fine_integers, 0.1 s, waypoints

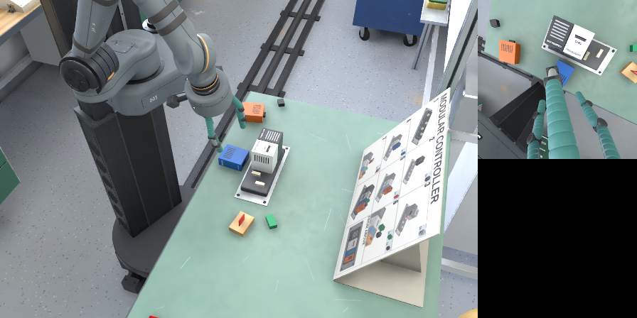R 339 53 120, -6 27 -96, 100 2 -6, 87. Camera 981 -504 934, -49 47 -74, 71 71 -3
33941,5347,11973,-20323,-20648,-2221,8654

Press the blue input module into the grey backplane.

30902,5372,8269,-18302,-25649,-1110,8651
